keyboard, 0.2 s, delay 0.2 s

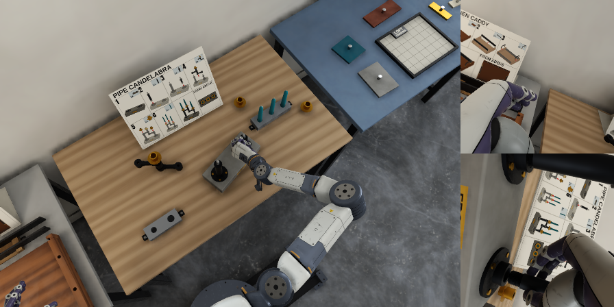R 34 1329 556, 14 50 85, -99 1 15, 14, tips 16 32 124, 24 62 125, 6 61 125, -10 43 55, -22 42 51. L -582 1086 -27, 39 52 76, 89 0 -45, 96, tips 15 12 123, 21 -106 124, 4 -106 125, -13 -107 122, -28 -104 102. Base. Camera 1435, -2 93 35, 100 2 0

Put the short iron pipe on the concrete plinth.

R> f4 x14
